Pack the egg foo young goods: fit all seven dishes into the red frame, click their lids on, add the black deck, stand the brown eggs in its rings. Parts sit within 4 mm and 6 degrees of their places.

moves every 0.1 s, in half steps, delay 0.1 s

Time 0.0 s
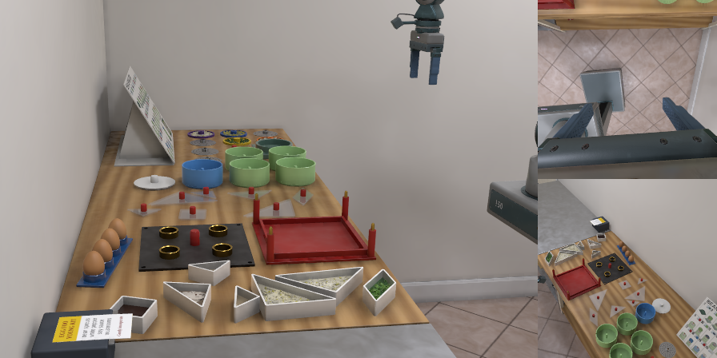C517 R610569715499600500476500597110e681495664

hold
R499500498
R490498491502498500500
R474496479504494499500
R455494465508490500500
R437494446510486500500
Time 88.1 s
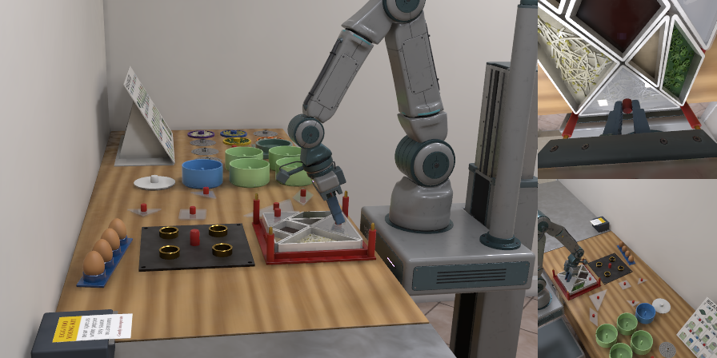C517 R548638623536593506484500599015e576512634

hold
hold
hold
hold
R500498500500500500513
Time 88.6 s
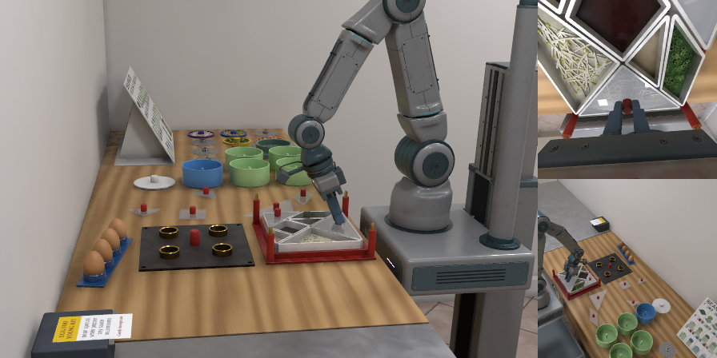C517 R549639623536593506484500599015e576512634

hold
hold
R500500502
hold
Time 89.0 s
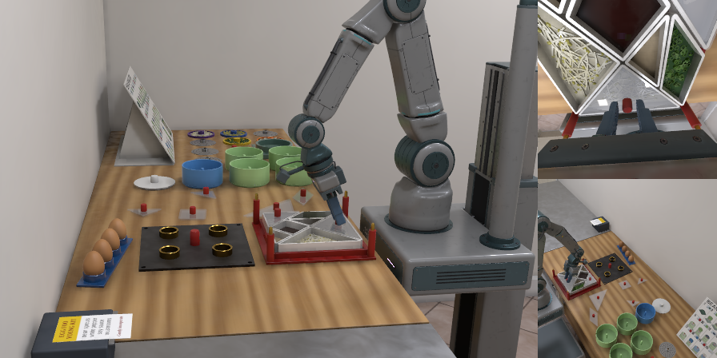C517 R549638623536593506484500599028e576512634

R500492500
R500478500
R499470506500498502500
R496466516
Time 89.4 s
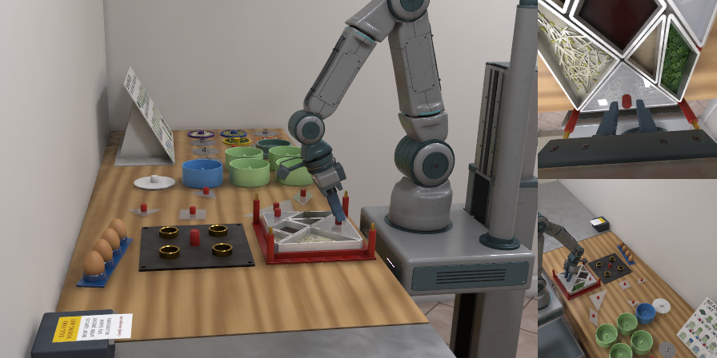C517 R548634623536593506483500599028e580511635

R490476541499496504500
R483490572499492506500
R477500599498490508500
R470502616498488510500
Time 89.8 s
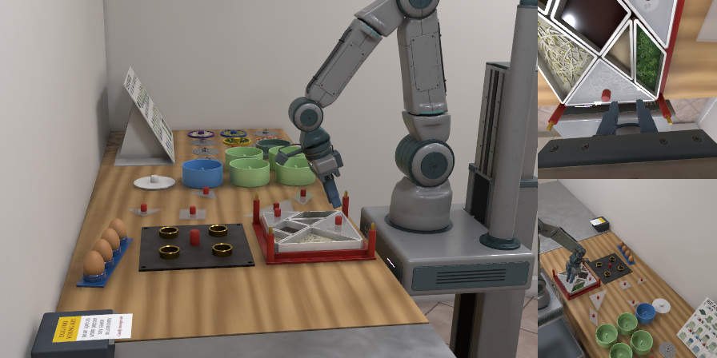C517 R545631638531595506478501598028e585510639

R471500625499486512500
R470500627499486512500
R469502624497486512500
R468502626498486510500
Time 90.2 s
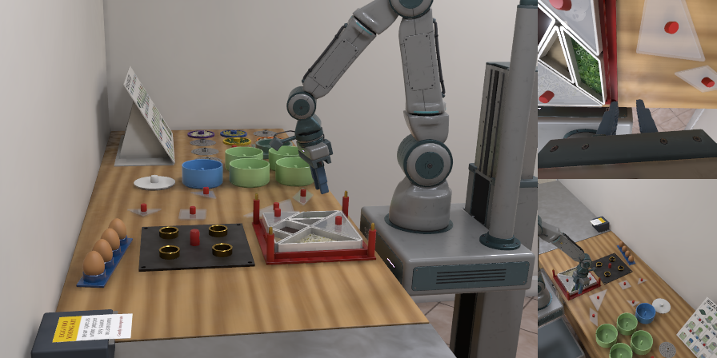C517 R538631665523597507469501595028e583510643

R470502627500486510500
R471504625497486512500
R472520610497488512500
R476540593498490508500
